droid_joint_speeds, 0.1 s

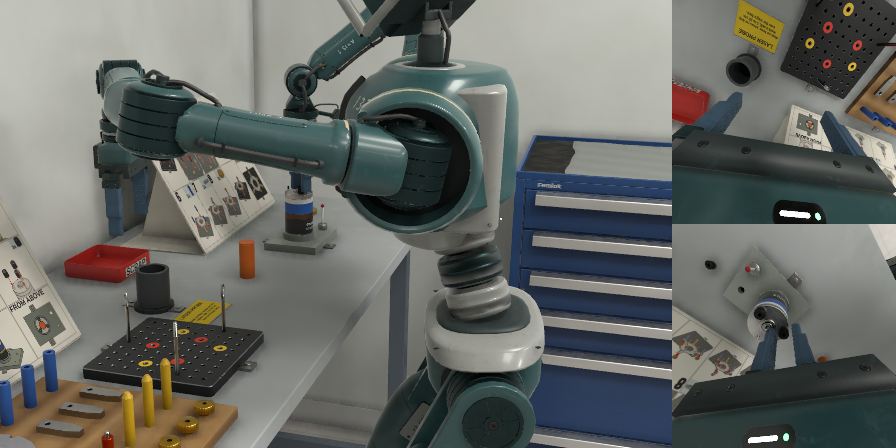R joints 8 130 -32 127 -64 52 148, 279 -432 135, 0 0 -100, -72 70 0, 23. L joints 102 15 -94 82 -79 91 -113, 483 21 188, 0 0 -100, 0 100 0, 110. Torso joints 402. Base. Camera 28 1324 570, 10 -95 -28, -99 -10 1

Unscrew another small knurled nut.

[0.00, 0.00, 0.00, 0.00, 0.00, -0.01, 0.02, 1.00, 0.00, 0.00, 0.00, 0.00, 0.00, 0.00, 0.00, 0.00, 0.000, 0.000, 0.000, 0.00]
